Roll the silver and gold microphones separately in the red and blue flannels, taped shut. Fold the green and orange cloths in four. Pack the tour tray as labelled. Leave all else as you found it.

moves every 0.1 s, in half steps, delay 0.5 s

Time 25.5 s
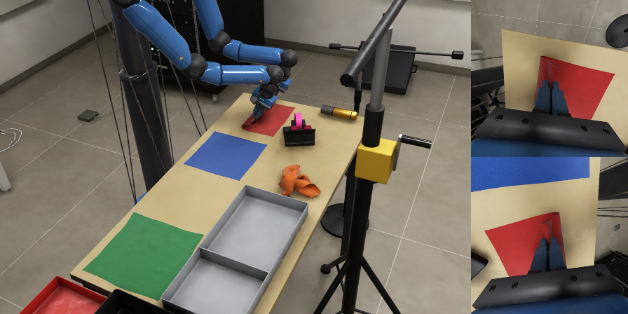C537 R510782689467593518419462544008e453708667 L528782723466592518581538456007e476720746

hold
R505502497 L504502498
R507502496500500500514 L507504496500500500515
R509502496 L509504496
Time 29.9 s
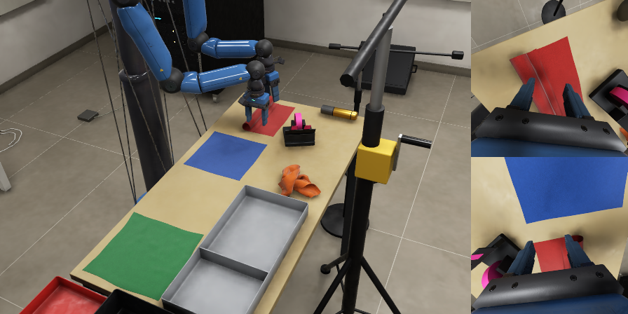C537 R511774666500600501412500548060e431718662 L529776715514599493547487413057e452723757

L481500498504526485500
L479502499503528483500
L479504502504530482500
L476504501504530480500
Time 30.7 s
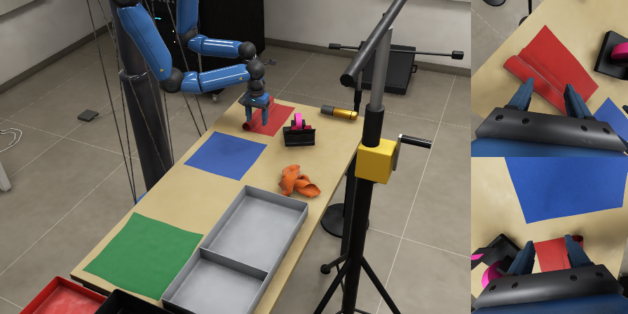C537 R511774666500600500412500548060e431718662 L522776713531594485504483402061e439720766

L479508502503526483500
L479508499504524485500
L484508499504520487500
L487508500504514489500
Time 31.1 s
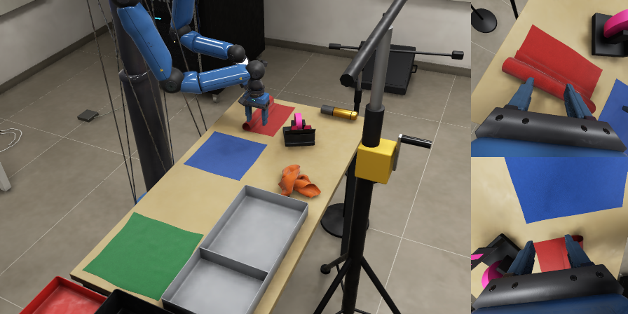C537 R511774666500600500412500548060e431718662 L516777713541589481479489403061e431717774

L488508499503510492500
L493510499502508495500
L499510498
L504512496500502500500
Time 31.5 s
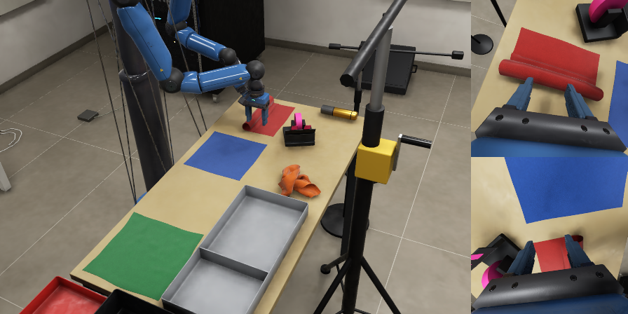C537 R511774666500600500412500548060e431718662 L511779714548584475460495408064e427714782

R500500500 L505512493
L508512494
L509514496502502499500
L509510496
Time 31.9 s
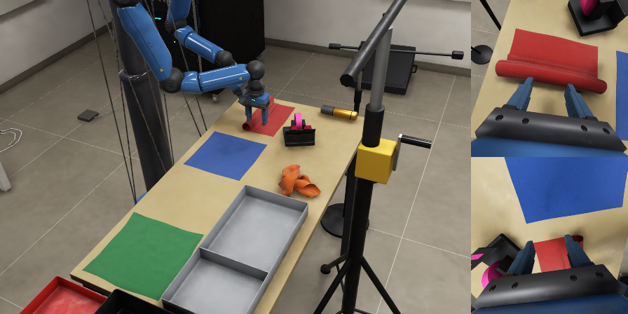C537 R511774666500600500412500548060e431718662 L510781713551582473453500412064e426712785

L506506495
L503504496
hold
hold
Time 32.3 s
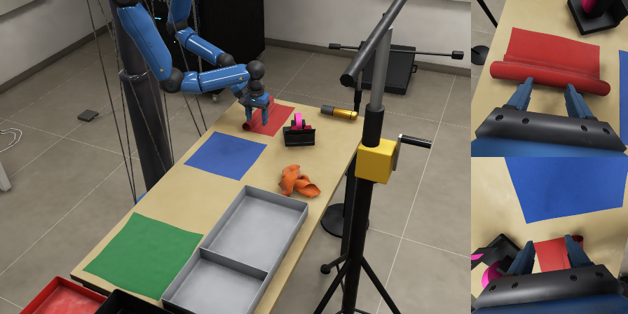C537 R511774666500600500412500548060e431718662 L511784712551582472452500412064e427713784

L504500498
L507500496
L511498495
L513496494
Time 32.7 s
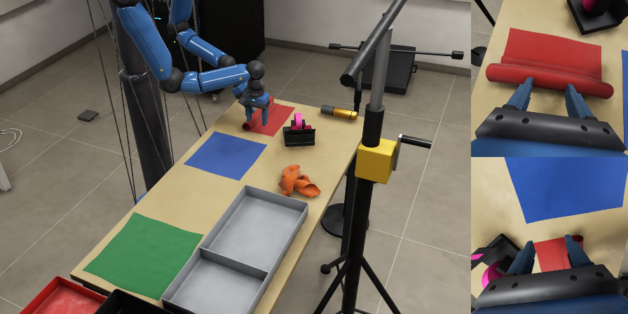C537 R511774666500600500412500548060e431718662 L512786711551582472452500412064e429714782

L514494493
L514494493
L514496493
L513496494
L512494492
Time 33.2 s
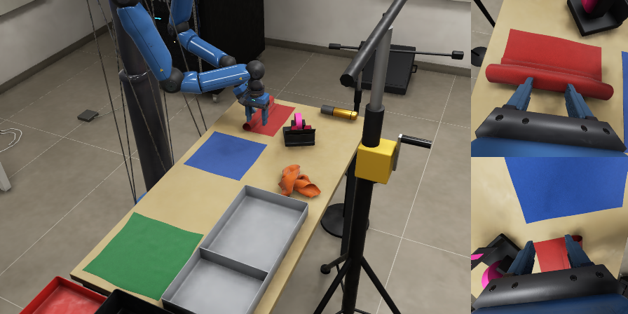C537 R511774666500600500412500548060e431718662 L514785711551582472452500412064e429715781

L513494491
L514496493
L513496494
L510494493498500496500
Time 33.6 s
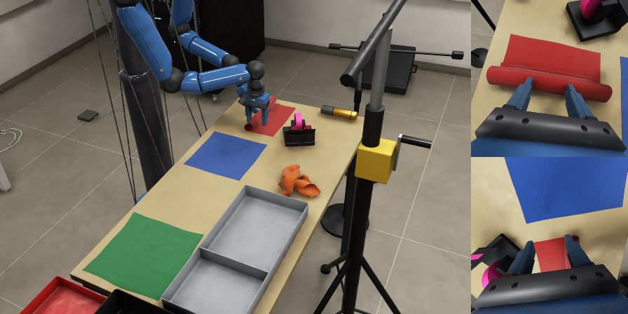C537 R511774666500600500412500548060e431718662 L517784709551582472452500412064e431716778

L511494495496500491500
L511496495495500489500
L511496495495500489500
L511496495495500489500
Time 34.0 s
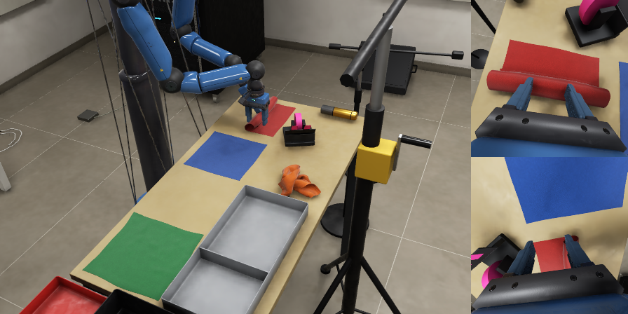C537 R511774666500600500412500548060e431718662 L520783707551582472452500412064e432717776

L511496495494500492500
L512496492494500492500
L510496493495500489500
hold
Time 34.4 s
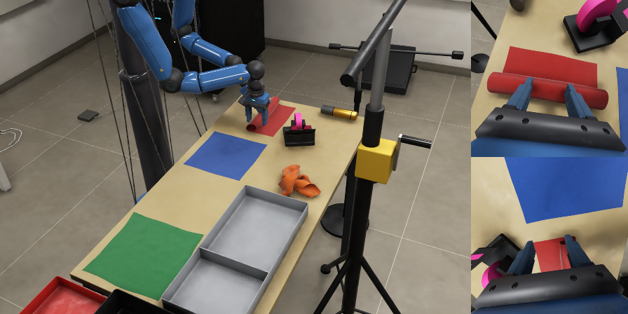C537 R511774666500600500412500548060e431718662 L522782706555578470452500412064e432717776

L502498499
hold
L500500500
hold
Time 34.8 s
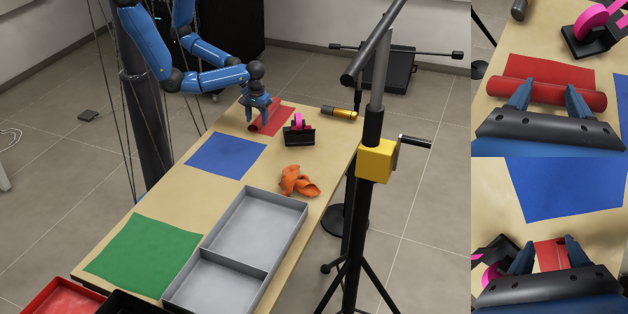C537 R511774666500600500412500548060e431718662 L524781705559573467452500412064e432717776

L500500500
L505500497497500495500
L511502495495500489500
L513502494493500486500
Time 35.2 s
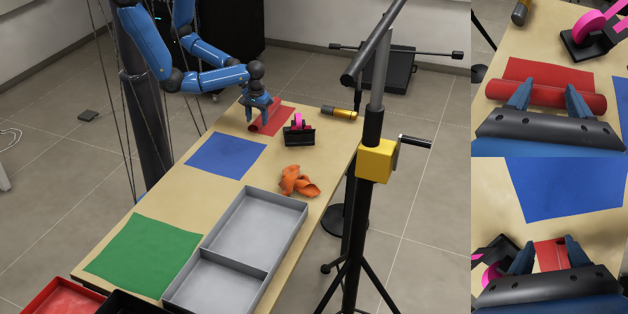C537 R511774666500600500412500548060e431718662 L525781704562570466452500412064e432717776

L513500494493500486500
L513502494494500487500
L513502494492500488500
L513504494494500492500
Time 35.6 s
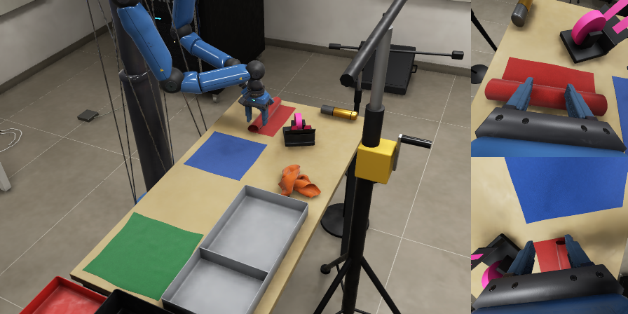C537 R511774666500600500412500548060e431718662 L526781704563570466452500412064e432717776

L513504494
L512504492
L512504492
L514504493
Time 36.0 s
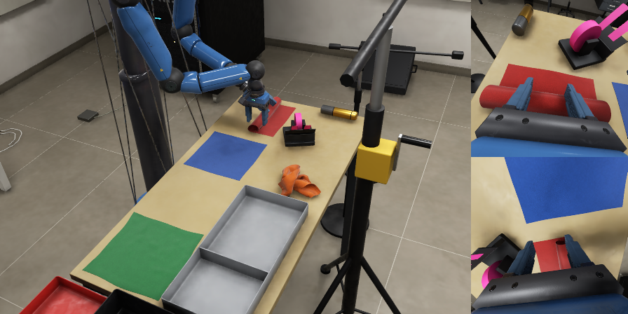C537 R511774666500600500412500548060e431718662 L529782702570561462452501412064e433717776

L514506493
L514504493
L514502493
L513504494
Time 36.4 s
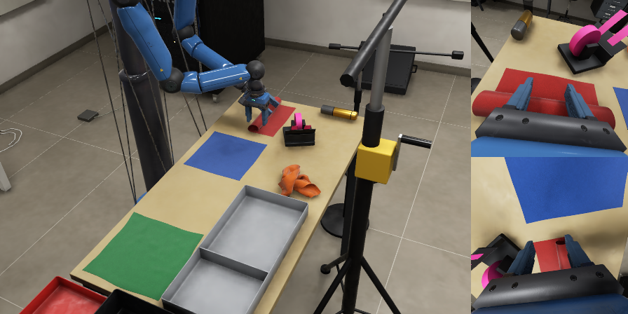C537 R511774666500600500412500548060e431718662 L532783701572557460452500412064e435718774

L513506494
L513504491
L513504491
L514504493
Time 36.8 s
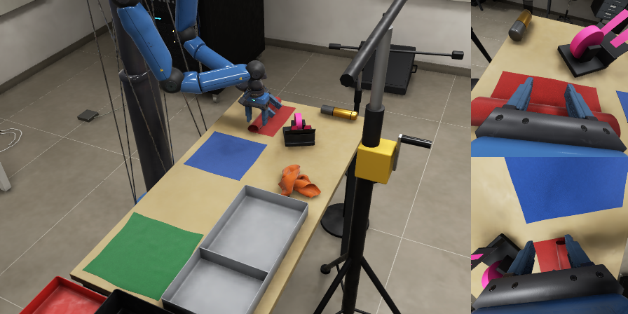C537 R511774666500600500412500548060e431718662 L534784699572557460452500412064e437719771

L514504493
L513506494
L513504494
L514504493
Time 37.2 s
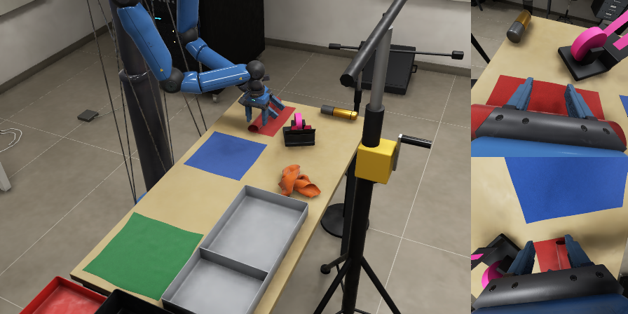C537 R511774666500600500412500548060e431718662 L538785697572557460452500412064e439720769

L514504493
L513504491
L513504491
L513506494
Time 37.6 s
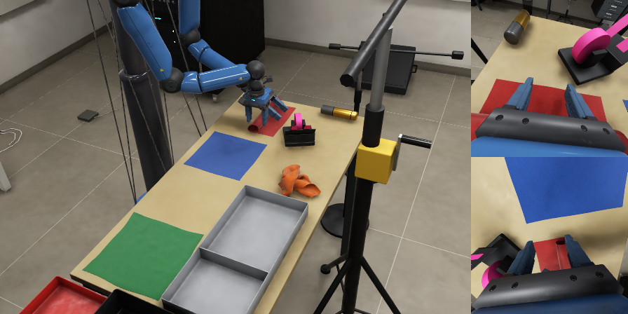C537 R511774666500600500412500548060e431718662 L541786696572557460452500412064e442721766

L513504494
hold
L502502499
hold
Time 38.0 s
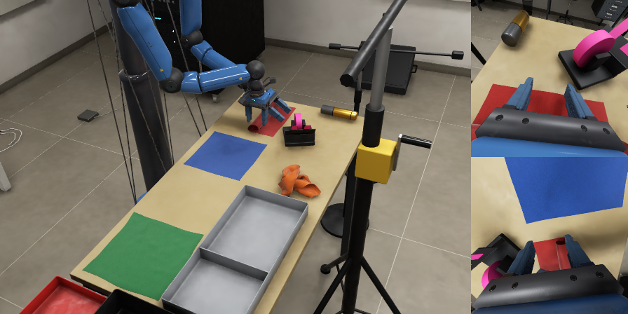C537 R511774666500600500412500548060e431718662 L544787694572557460452500412064e445722764

hold
hold
L501494502
L499484503498500496500
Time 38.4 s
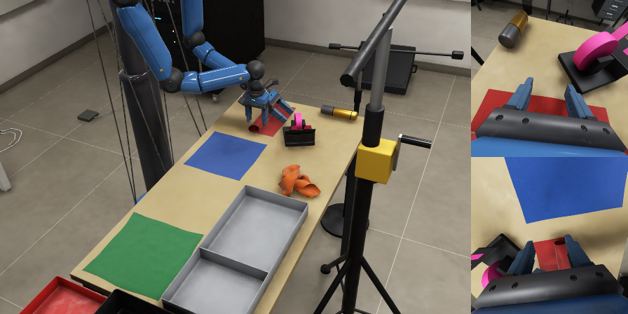C537 R511774666500600500412500548060e431718662 L547788693572557460452500412064e447722762

L499478503497500495500
L497474504497500495500
L492474506497500495500
L485476510496500493500
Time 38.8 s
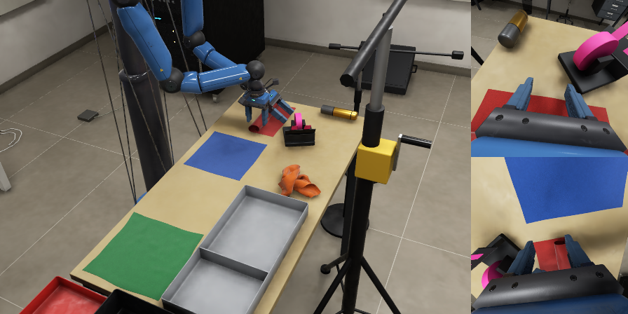C537 R511774666500600500412500548060e431718662 L547788692572558460452500412064e447722762

L477478516496500493500
L468478521496500491500
L461482524495500489500
L460486527496500491497
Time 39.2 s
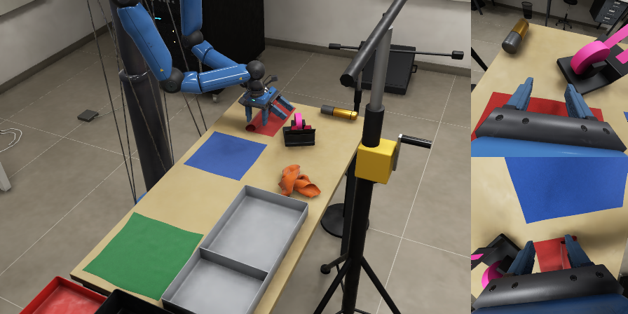C537 R511774666500600500412500548060e431718662 L546783693574554460452500412064e445722763

L462492526496500491500
L462496523496500491500
L463500525496500493500
L465498524495500494500
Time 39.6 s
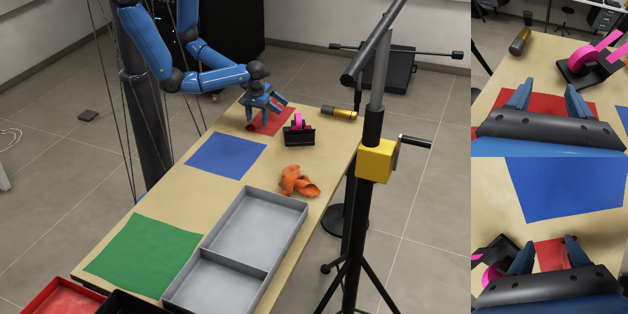C537 R511774666500600500412500548060e431718662 L541778696576550458452500412064e439720768

L464498522495500494500
L465502520496500493500
L467510519496498493500
L472518516496498493500
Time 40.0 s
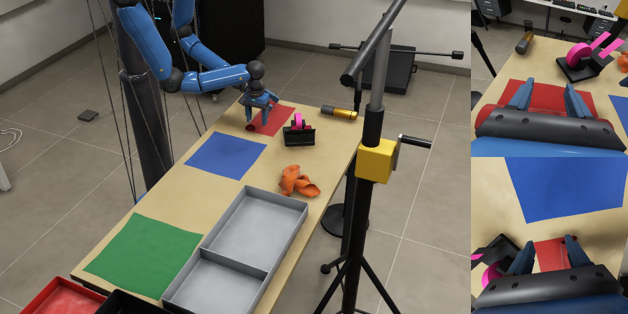C537 R511774666500600500412500548060e431718662 L531777703580542457452501412061e432717776

L484512508497500495500
hold
hold
hold
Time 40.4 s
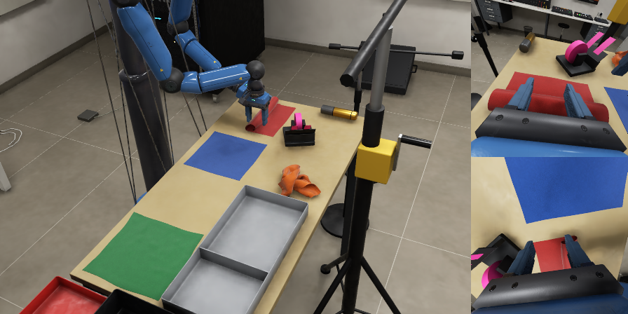C537 R511774666500600500412500548060e431718662 L524777707581538455452500412061e428714783

L496504502504500509500
L494508505509500518500
L493508504510500520500
L493506504512500519500
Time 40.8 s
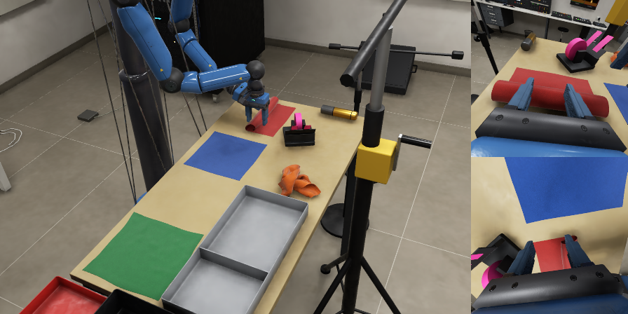C537 R511774666500600500412500548060e431718662 L520779709583534455452500412061e429713786

L492508502512500519500
L490510503511500521500
L490512503513500525500
L490512503512500523500
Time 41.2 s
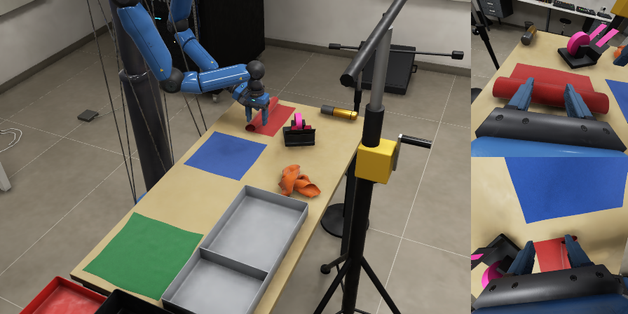C537 R511774666500600500412500548060e431718662 L519780710579543457452500412061e428713786

L489512501510502520500
L492510502507502514500
L496508502504500509500
L502508499
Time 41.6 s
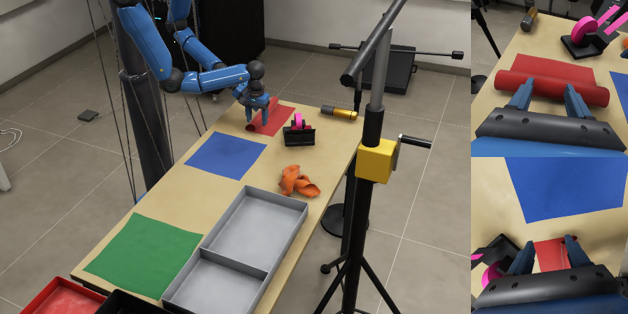C537 R511774666500600500412500548060e431718662 L518782711572558462453500412061e427712786

L505508497
L505506497
L505504497
L508502494
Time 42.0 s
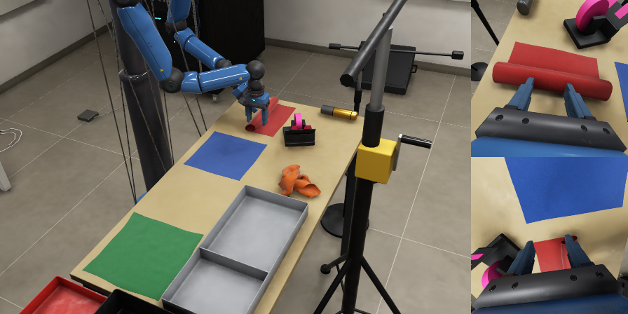C537 R511774666500600500412500548060e431718662 L516785711563569465452500412061e426713784

L510498493500500500497
L511496495
L513494494
L513494494500500500509
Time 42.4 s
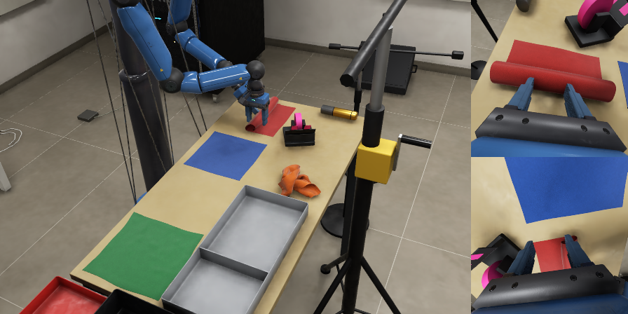C537 R511774666500600500412500548060e431718662 L517786711562570466452500412061e427714782

L513494494
L513492494
L513492494
L511492495
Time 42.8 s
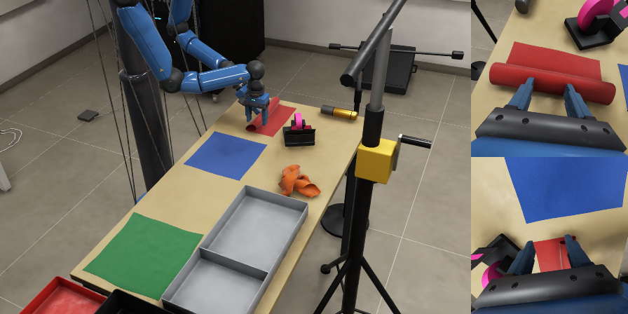C537 R511774666500600500412500548060e431718662 L519786709562570466452500412060e428715781

L511492495
L512494492
L512494492
L513494494498500496500
